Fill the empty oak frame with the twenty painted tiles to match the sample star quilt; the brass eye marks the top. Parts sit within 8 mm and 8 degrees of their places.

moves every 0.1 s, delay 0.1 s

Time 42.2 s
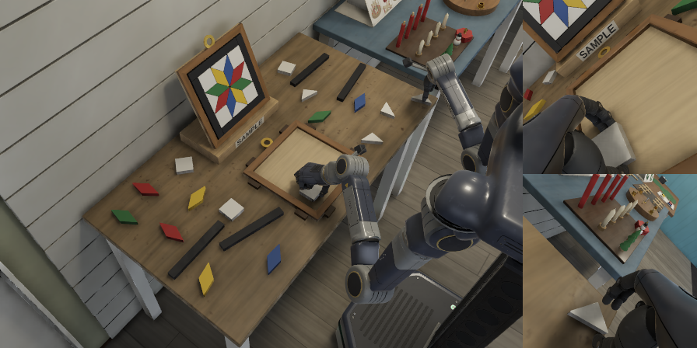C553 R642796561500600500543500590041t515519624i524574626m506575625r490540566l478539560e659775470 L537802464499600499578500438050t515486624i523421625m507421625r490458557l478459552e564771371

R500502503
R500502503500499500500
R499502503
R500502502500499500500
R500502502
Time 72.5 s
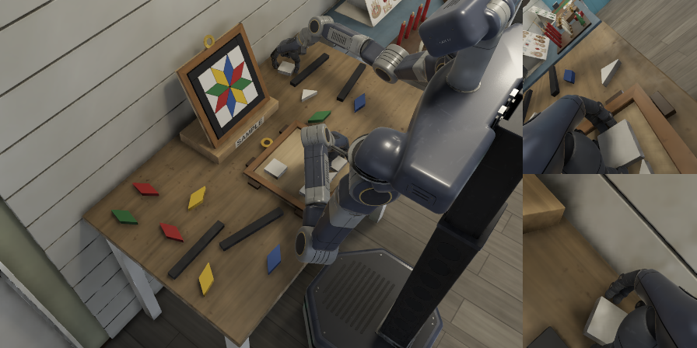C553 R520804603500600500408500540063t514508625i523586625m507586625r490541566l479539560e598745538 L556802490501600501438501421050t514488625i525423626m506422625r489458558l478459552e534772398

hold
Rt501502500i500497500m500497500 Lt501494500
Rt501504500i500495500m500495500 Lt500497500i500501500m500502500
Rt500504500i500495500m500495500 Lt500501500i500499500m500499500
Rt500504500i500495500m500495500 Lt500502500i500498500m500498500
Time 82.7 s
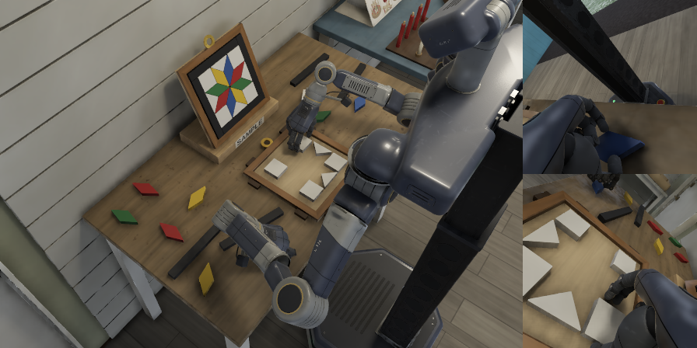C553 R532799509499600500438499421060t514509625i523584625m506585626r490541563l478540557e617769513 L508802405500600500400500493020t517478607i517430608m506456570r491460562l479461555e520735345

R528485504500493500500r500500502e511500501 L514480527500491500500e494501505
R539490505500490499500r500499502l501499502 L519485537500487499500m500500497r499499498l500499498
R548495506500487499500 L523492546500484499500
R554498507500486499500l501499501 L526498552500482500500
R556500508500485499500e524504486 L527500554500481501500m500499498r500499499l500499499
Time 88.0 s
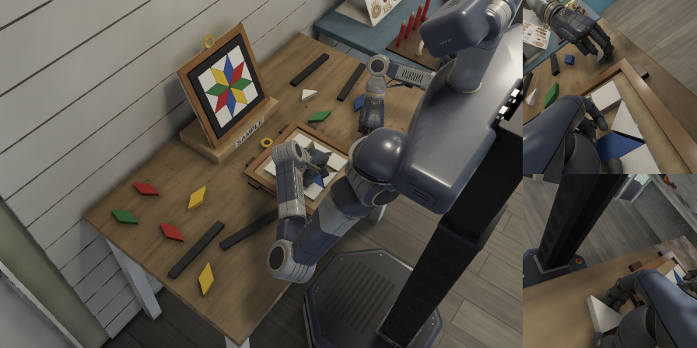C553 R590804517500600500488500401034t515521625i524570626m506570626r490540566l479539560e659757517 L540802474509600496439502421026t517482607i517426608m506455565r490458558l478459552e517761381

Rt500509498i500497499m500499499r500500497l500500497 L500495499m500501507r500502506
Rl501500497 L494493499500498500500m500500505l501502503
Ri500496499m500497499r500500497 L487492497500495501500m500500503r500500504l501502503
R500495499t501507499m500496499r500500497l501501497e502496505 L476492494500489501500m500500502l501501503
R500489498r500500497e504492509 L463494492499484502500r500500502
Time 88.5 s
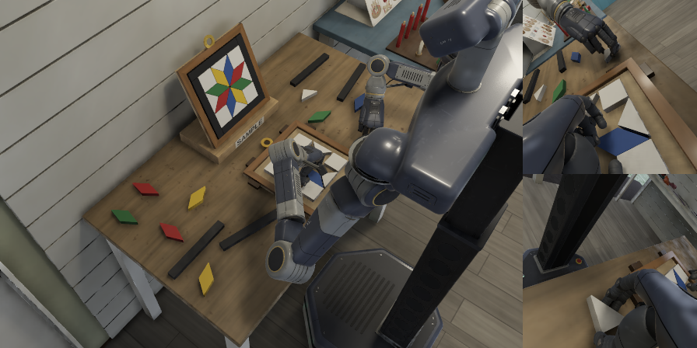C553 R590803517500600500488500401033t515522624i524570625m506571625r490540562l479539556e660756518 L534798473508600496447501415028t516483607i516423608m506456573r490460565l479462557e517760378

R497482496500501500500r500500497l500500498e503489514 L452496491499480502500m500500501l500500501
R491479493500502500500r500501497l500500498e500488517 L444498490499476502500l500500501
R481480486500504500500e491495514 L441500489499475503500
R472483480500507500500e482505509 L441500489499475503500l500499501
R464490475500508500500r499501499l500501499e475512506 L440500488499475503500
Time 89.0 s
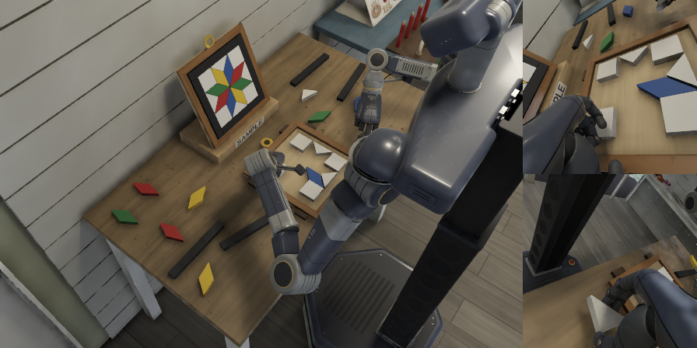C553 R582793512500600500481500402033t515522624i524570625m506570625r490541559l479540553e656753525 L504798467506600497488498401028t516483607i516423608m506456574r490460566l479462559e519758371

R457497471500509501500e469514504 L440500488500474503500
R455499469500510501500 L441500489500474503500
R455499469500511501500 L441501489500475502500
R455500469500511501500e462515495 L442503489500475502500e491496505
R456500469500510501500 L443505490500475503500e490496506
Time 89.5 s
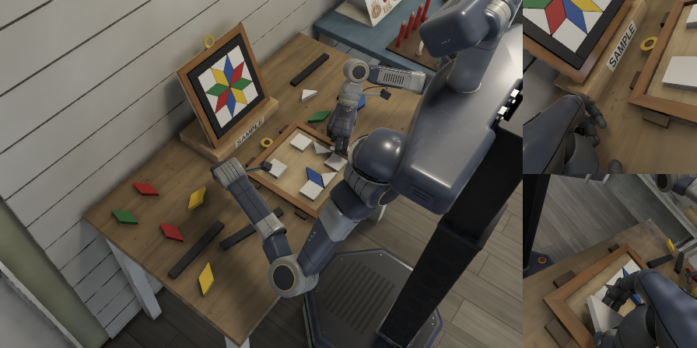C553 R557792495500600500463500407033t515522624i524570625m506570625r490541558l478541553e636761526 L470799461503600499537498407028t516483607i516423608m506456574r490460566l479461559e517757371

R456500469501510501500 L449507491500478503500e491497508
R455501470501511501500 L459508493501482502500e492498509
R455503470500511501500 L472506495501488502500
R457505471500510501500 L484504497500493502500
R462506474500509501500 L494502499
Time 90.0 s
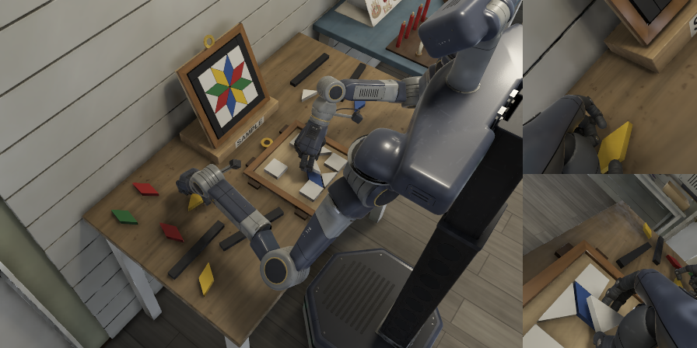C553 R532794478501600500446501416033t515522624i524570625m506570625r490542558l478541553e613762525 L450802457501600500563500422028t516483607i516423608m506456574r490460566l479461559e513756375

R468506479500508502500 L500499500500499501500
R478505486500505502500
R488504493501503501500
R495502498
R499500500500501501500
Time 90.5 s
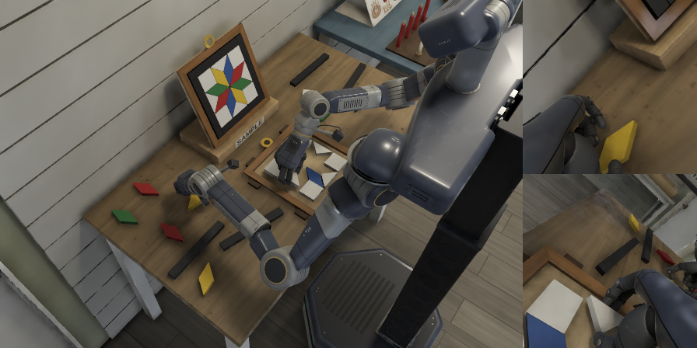C553 R521796470500600501439501421033t515522624i524570625m506570625r490542558l478541553e603761523 L449802457500600500563500423028t516483607i516423608m506456574r490460566l479461559e513756375

Rt502508499i499496499r500501499
hold
hold
hold
R502500501 L501499501
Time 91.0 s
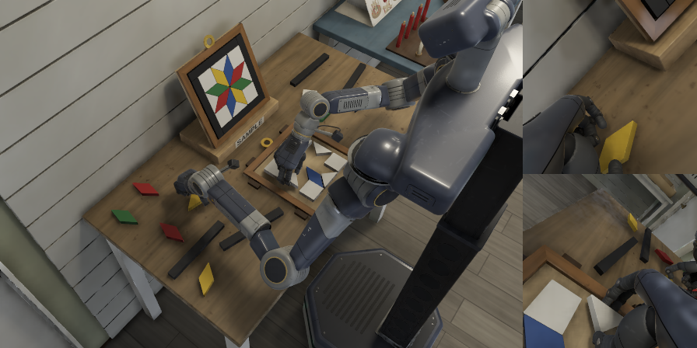C553 R521796470500600500439500421033t516522624i523570625m506570625r490542557l478541552e604761523 L449802457500600500563500423028t516483607i516423608m506456574r490460566l479461559e513756375

L502499501
R502500501
hold
hold
hold
R501500500500499500500t500507498 L501500500
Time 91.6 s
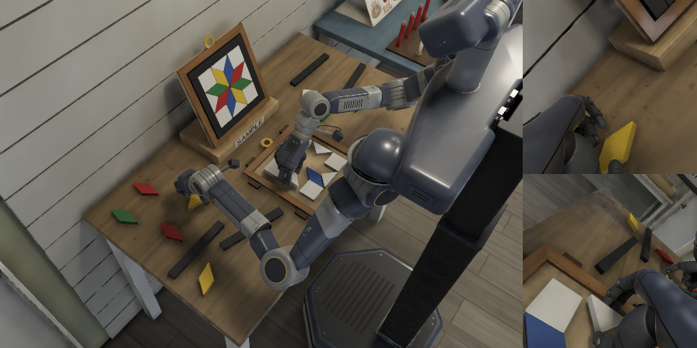C553 R521796471500600500439500421033t516522624i523570625m506570625r490542557l478541552e604762523 L449802457500600500563500423028t516483607i516423608m506456574r490460566l479461559e513756375

R500502501501498500500 L501502500
R500504502 L501504500
R501504501500499500500 L501504500
R501504500 L501504500
R501504499 L502504499
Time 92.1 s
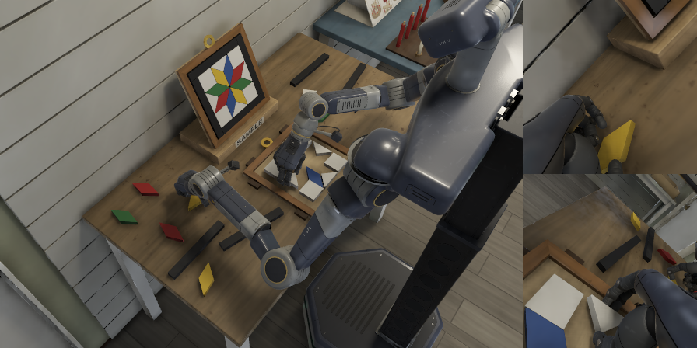C553 R521798471500600501440501420033t516522624i523570625m506570625r490542557l478541552e604761523 L449804457500600500563500423028t516483607i516423608m506456574r490460566l479461559e514756376

R502505499 L502503499
R502505500 L501503500
R501504501t499507499 L501502500
R501504501
R501503500
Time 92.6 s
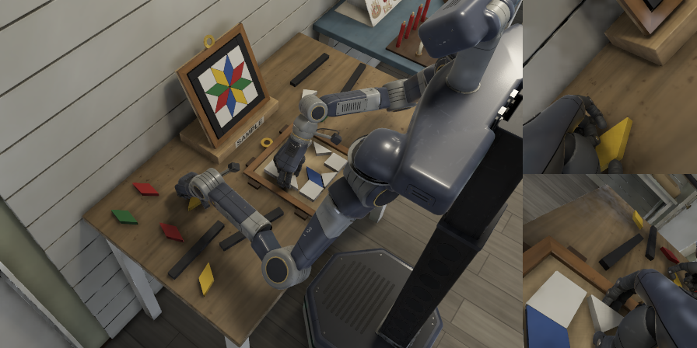C553 R521801471500600501441501420033t515522624i523570625m506570625r490542557l478541552e605762522 L449806457500600500563500422028t516483607i516423608m506456574r490460566l479461559e514757376

hold
hold
Rt501506500i500497500 Lt501495499i501504500
Rt500502500i500499500m500499500 L501500501t501494499i501505500
Rt500499500i500501500m500501500 Li500505500
Rt500498500i500502500m500502500 Li500505500
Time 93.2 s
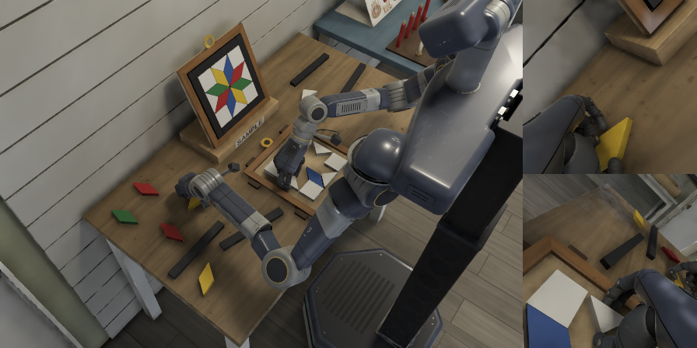C553 R521802471500600501440501420035t515521624i524571625m506571625r490542557l478541552e605762522 L449806457500600500563500422021t517478606i517428608m506456574r490460566l479461559e514757376

Rt500497500i500504500m500504500 Li501505500
Ri500503500m500503500 Lt499503500i500501499
Ri500503500m500503500r500500502l500500502 Lt499499500i500502499m500500498r500500499l500500499
Rr500499504l501498503 Lt500498499i500502499m500500497r500500497l501500497
Rl501497503 L501498499t500496499i500504499m500500497
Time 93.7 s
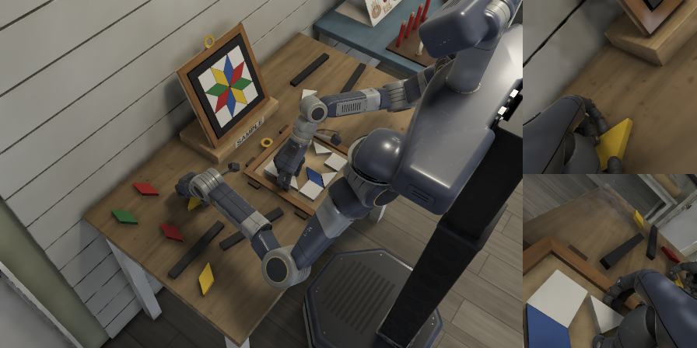C553 R521802471500600501440501420042t515518624i524575625m506575625r490542559l478540554e605762522 L449806457500600500563500423021t516479606i517430607m506456572r490460565l479461558e514757376

R501496500l501499503 L501494499i501505499m500500497r500500497l501499497
R502492501r500500502l500499502e498496505 L502489500m500500497r500500497l500500498
R502487504500503500500r500500502l500500502 L507482502500502500500m500500497l500500498
R503484510500506500500r500500502l500500502 L514478503500504500500m500500497r500500497l500500498
R505484519500510500500r500500502 L525479506500509500500
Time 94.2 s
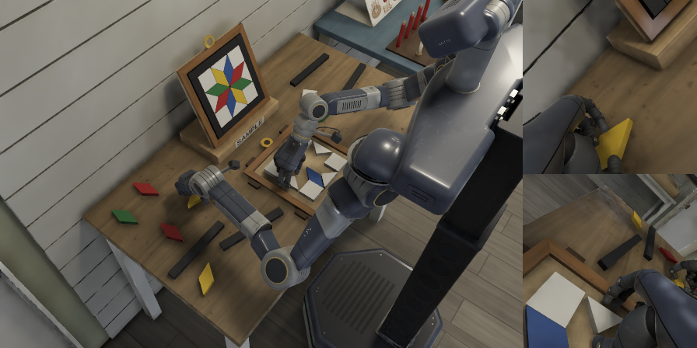C553 R521797472500600501438501422042t515518624i524575625m506576625r490541563l479538558e605761524 L451801458500600500562500421020t517478607i517430608m506456568r490460561l479461555e514756374

R507487528500515500500r500500502l500500502 L536483509500514500500m500500497r500499498l500499498e501498493
R509493537500520500500 L546490512500518500500e504500493
R509497542500523500500r500499501 L553496514500521500500e507503496
R509499544500524500500r500499501 L557499515499522500500m500499499r499499499l500499499e507504498
R509500545500525500500 L557499514499522500500e505503500
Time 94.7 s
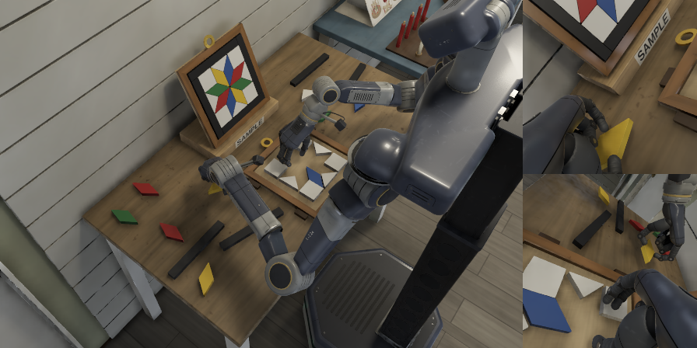C553 R525793491500600500415500448042t515518624i524575625m506576625r490541565l478538560e619765521 L474795464499600500534500406020t517478607i517430608m506456565r490459558l479459552e517757371

R509500545500525500500 L556500514500523499500e503503501
R509500545501525500500 L556500515500522499500e500502504
R509500545501524500500 L556500515500522499500e497501506
R509500545500524500500 L556500514500522500500
R509499544500525500500 L557500514500522500500
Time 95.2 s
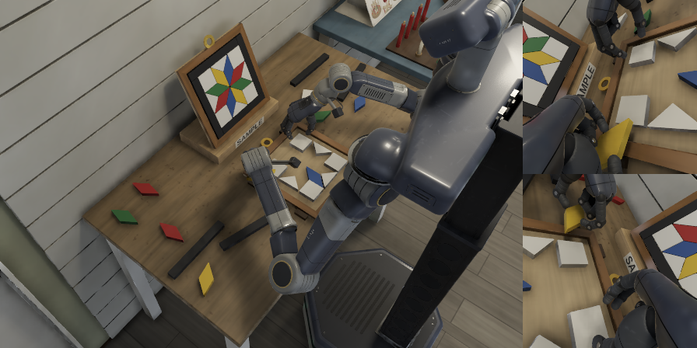C553 R529793517500600500400500493042t515518624i524575625m506576625r490540566l478538560e628769515 L505795472499600500492500400020t517478607i517430608m506455564r490459557l478459552e518759374

R509499544501525500500 L557500514500522499500
R509500545501525500500 L556502514500522499500
R509500544500524500500e500498505 L554505513500522500500
R509500544500524500500e499497508 L548506512500519500500
R509501545501525500500e497496508 L540506510500516499500
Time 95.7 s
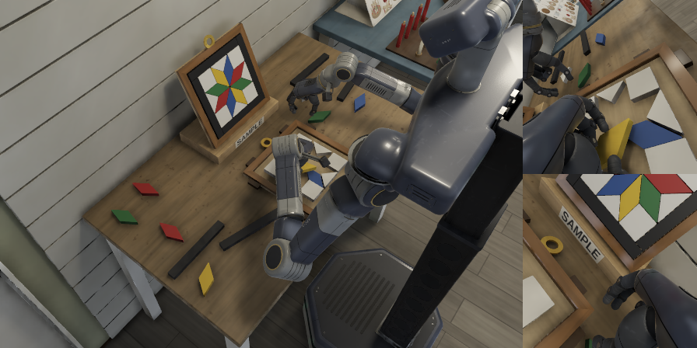C553 R533793542500600500408500540042t515518624i524575625m506576625r490540566l478538560e628769515 L535797480499600499452499412020t517478607i517430608m506455564r490459557l478459552e513760385

R509503544501525500500 L528505506501511499500
R508505543501524500500 L516503503501506500500
R507507537500521500500 L508501501500503500500
R506507530500517500500
R505505521501512500500
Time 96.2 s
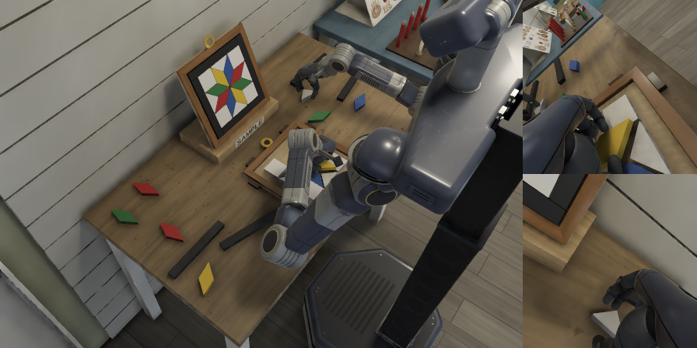C553 R538796565500600499434501575042t515518624i524575625m506576625r490540566l478538560e625767519 L546799483499600499439499421020t517478607i517430608m506455564r490459557l478459552e513760390

R503504512501507500500
R502502505501503500500
hold
hold
R500499498500500500500 L500500499
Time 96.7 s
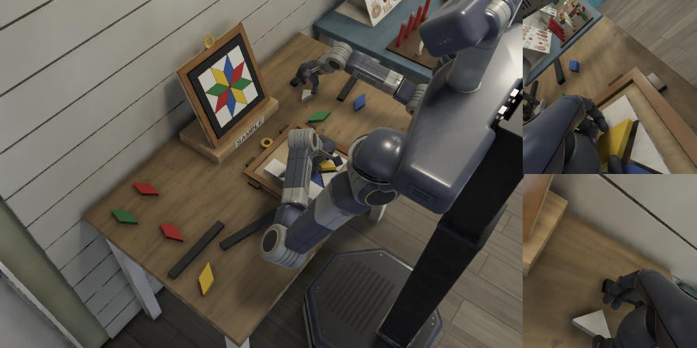C553 R539798570500600500442500581042t515518624i524575625m506576625r490540566l478538560e624767519 L546799483500600500439499421020t517478607i517430608m506455564r490459557l478459552e513760390

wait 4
R500499499 L500500499
hold
hold
hold
R501500499t500501500i500499500m500499500 L500500498500500499500
R500502499 L500501498500499498500
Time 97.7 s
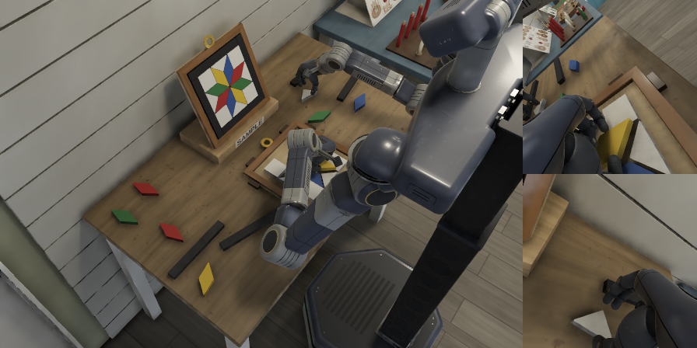C553 R538798570500600500442500581042t515518624i524575625m506575625r490540566l478538560e624767519 L546799483500600499439500421020t517478607i517430608m506455564r490459557l478459552e513760390

R500504499 L501501498499499497500
R500504499 L501501497498499497500
R501504499 L501502498499499498500
R501504499 L501502499
R501504499 L501502499
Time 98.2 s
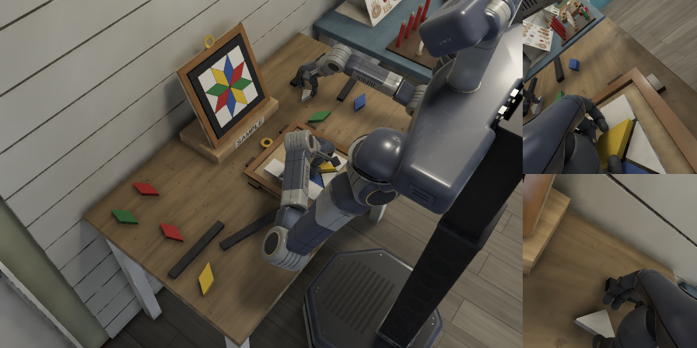C553 R538800570500600500442500581041t515519624i524575625m506575625r490540566l478538560e624767518 L546800482505600498441501419020t517478607i517430608m506455564r490459557l478459552e514761389

R500504499 L500502499
R500504499 L501502499
R501503499 L502503498
R501503499 L502503498
R501504499 L502503499
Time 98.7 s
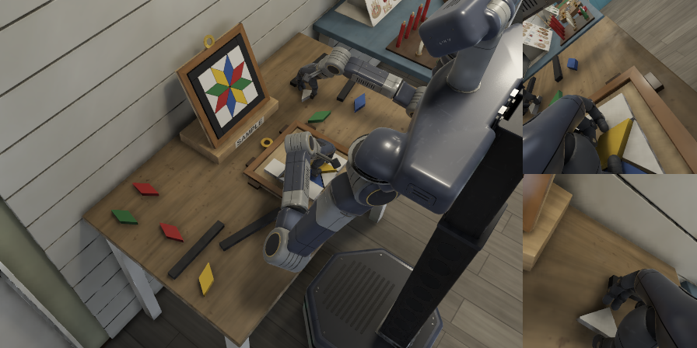C553 R538803570500600500442500581041t515519624i524575625m506575625r490540566l478538560e624768517 L546802482504600498441501420020t517478607i517430608m506455564r490459557l478459552e515761388

R500503499 L502503499
L502503498
L501502498
hold
hold
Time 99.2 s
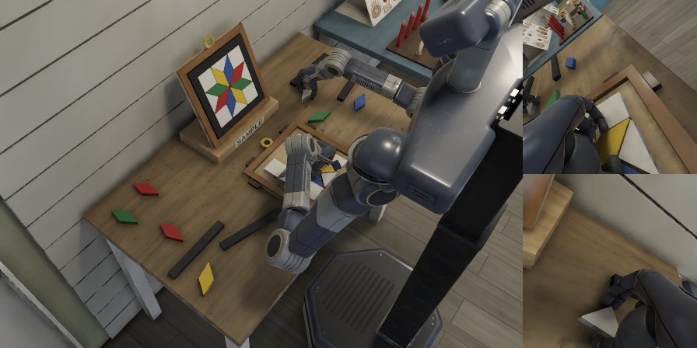C553 R538804570500600500442500581041t515519624i524575625m506575625r490540566l478538560e624768517 L547803482504600498441501419020t517478607i517430608m506455564r490459557l478459552e515762388

Rt500504500i500496500m500496500 L501499499t500498499i501504498r500499500
R501500500t500505500i500495500m500495500 Lt500499500i500502500
Rt500505500i500495500m500495500 L501498499t500501500i500499500r500501500
Rt500504500i500495500m500495500 Lt500502500i500498500r500501500
R501499499t500504500i500495500m500495500 L500498499t499504500i500496500
Rt500499500i500495500m500498500 L500498499t499505500i499494500m500501504r500500502l500501501
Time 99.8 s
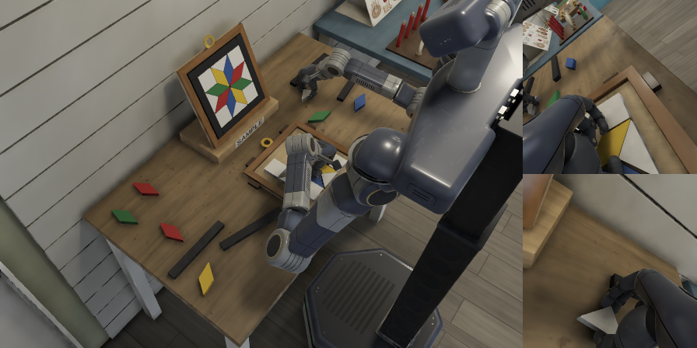C553 R538804570500600500442500581029t515524625i524568626m506568626r490540566l478538560e624768517 L547802482504600498441501419024t517480607i517428608m506455564r490459558l478459552e515762388

Rt500504499i500499499m500499499l501501499 L501496499t499503500m500501507l500500503
Rt501509498i499498499m500498499r500500497l501501498 L500495499m500501507r500501506l500501503
Rl501500497 L497493496500501500500m500500505
Ri499497499m500497499r500500497l501500497 L492492490500502500500m500500503r500500504l501502504
R500494499i500496499m500496499r500500497 L483492481500503500500m500500502r500500502
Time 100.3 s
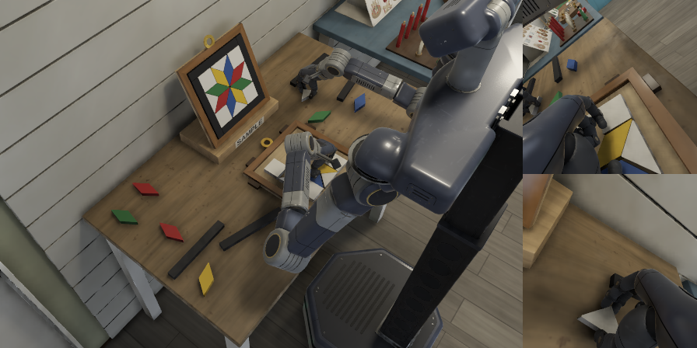C553 R538804570500600500442500581028t515525624i523568625m506568625r490540563l479539557e624768517 L545800480504600498440501420028t516483607i516423608m506456573r490460564l478460556e514760387

R500488498r500500497l500500498 L475493473500505500500r500500502e492487475
R500482497500498500500r500500497l500500498e501496509 L469496465501507500500m500500501l500500502
R500478495500495500500e502495510 L463499460501508501500r500500501
R499479492500489500500m500497499r500501498l500501498e503495508 L461500458500508501500
R497483488500483500500e505496506 L461500458500508500500
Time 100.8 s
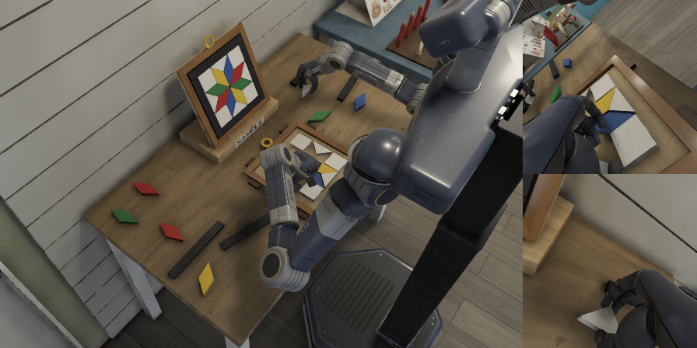C553 R538795568500600500435500576027t515525624i524567625m506567625r490540559l479540554e625766520 L527798461503600499430501429028t516483607i516423608m506457574r490460566l478461559e513753369

R496490484500479500500e506497505 L461500458500508500500
R495496482500476500500r500501499l500501499 L460500458500508501500
R495499481500474501500 L460500458499509501500
R496499481499473501500 L461500458499509500500
R495499481500473500500 L461499458500508500500
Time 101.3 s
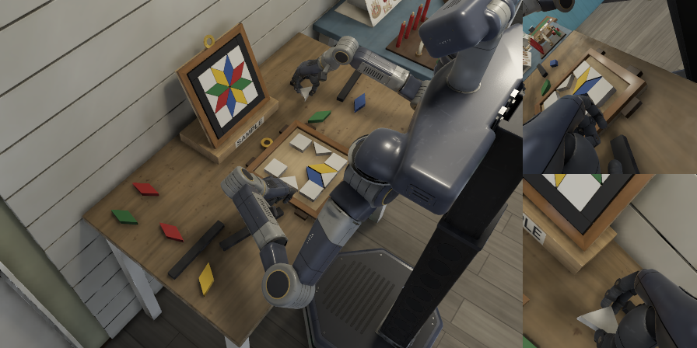C553 R535792558500600500408500538027t515525624i524567625m506567625r490541558l478541552e629765522 L505798437503600499420501441028t516483607i516423608m506457574r490460566l478461559e514745357

R495500481500474500500 L461499458500508501500e495483490
R496500481499474500500 L461500458500508501500e492482493
R496499481500474500500 L461500458500508501500e490484496
R495499480500474500500 L461500458500508501500e488485499
R495500480500473500500 L461501458500508501500e486485503
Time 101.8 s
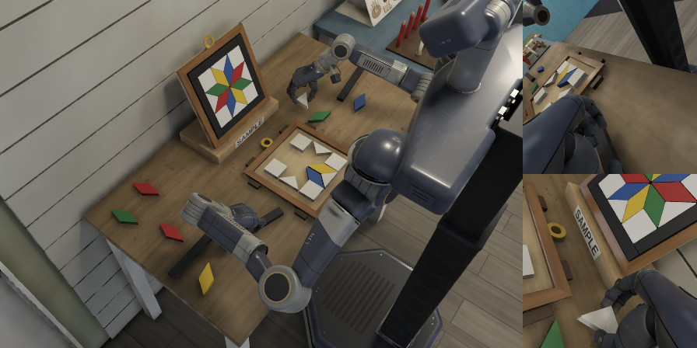C553 R532792547500600500401500489027t515525624i524567625m506567625r490541558l478541552e628761528 L483798414502600500412501453028t516483607i516423608m506457574r490460566l478461559e511736353

R495500481500473501500 L462504458499509501500e485486507
R496499481499474501500 L463506460499509501500e484487510
R496499481499474500500 L467507465500507501500e484489512
R496499481500474500500 L473507471500506501500
R496500481500474500500 L482506479499504501500
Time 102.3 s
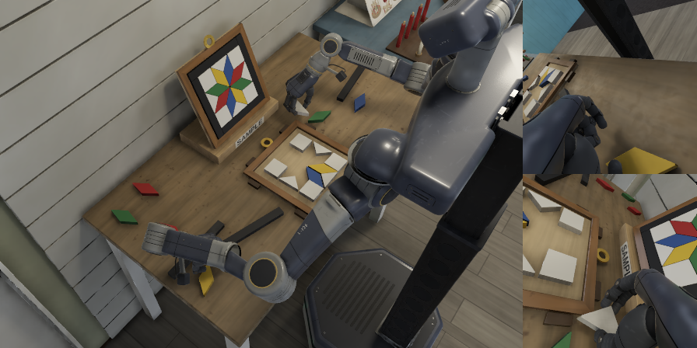C553 R529792537500600500419500441027t515525624i524567625m506567625r490541558l478541552e621755535 L464801393501600501406501466028t516483607i516423608m506457574r490460566l478461559e503730358

R496500481500474500500 L490504488499502501500
R496499482500474500500 L496502495
R496499482500474500500e475485509
R495499481500473500500e474485507
R495499481500473500500e472487504
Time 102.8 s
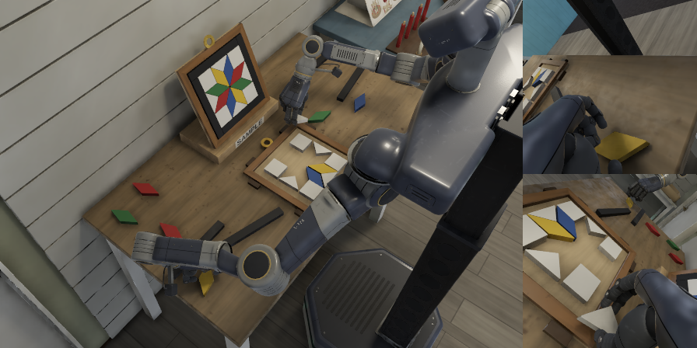C553 R526792526500600500458500409027t515525624i524567625m506567625r490541558l478541552e608748539 L461802390500600500405500468028t516483607i516423608m506457574r490460566l478461559e501729360

R496500481499474500500e472488501
R496500481500474500500
R496499481500474500500
R496499481500474500500
R495499481500474500500
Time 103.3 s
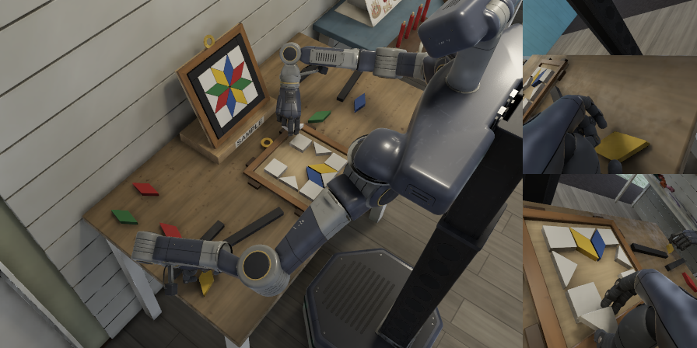C553 R523792515500600500508500400027t515525624i524567625m506567625r490541558l478541552e592742537 L461802390500600500405500468028t516483607i516423608m506457574r490460566l478461559e501729360

R495500481500474500500
R496500481500474500500
R496500481500474501500e471486487
R496502481500474501500
R496504482500475500500
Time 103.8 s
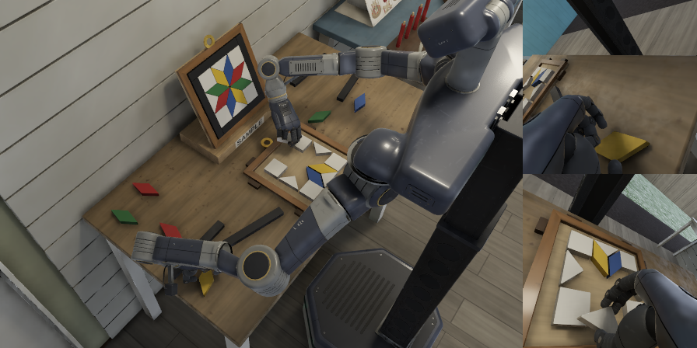C553 R519793505499600500556500417027t515525624i524567625m506567625r490541558l478541552e577736530 L461802390500600500405500468028t516483607i516423608m506457574r490460566l478461559e501729360

R497506484500478500500
R498506487501481500500
R499504491501487500500
R500503495500493500500
R501501498500497501500
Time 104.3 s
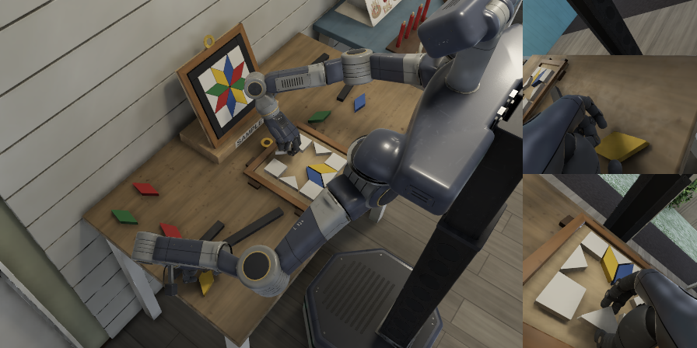C553 R518796498500600500578500437027t515525624i524567625m506567625r490541558l478541552e568733522 L461803390500600500405500468028t516483607i516423608m506457574r490460566l478461559e501729360

R501500499500499501500
hold
R502499500
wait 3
R502500501
R503500501
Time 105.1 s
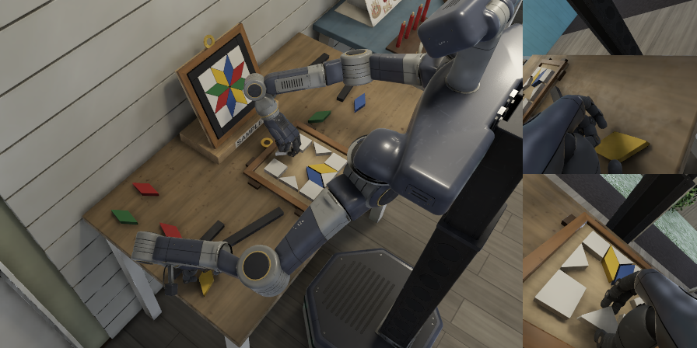C553 R518796498499600500579500438027t515525624i524567625m506567625r490541558l478541552e568733522 L461803390500600500405500468028t516483607i516423608m506457574r490460566l478461559e501729360

L502499501
hold
L502499500
hold
R501500500 L502500499
R501501500 L502502499
